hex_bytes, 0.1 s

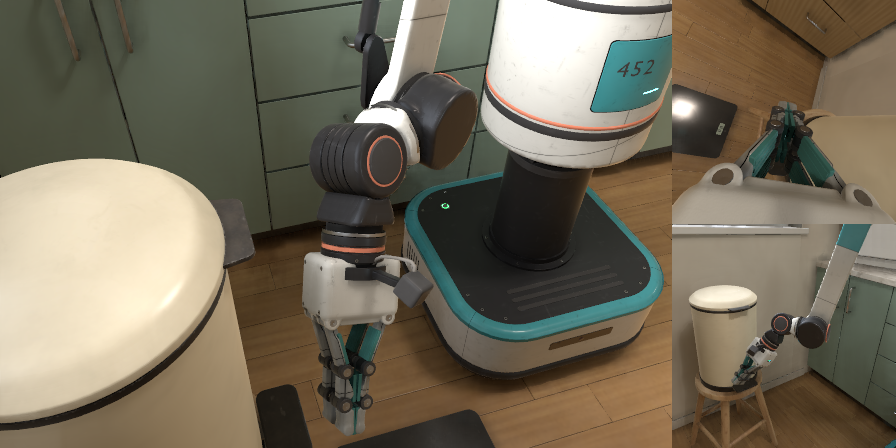R 0 564 323, -6 80 -60, -88 -33 -35, 0. Camera 1138, -1 69 73, 100 1 0

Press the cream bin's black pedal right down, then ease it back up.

800800800800800800FF8
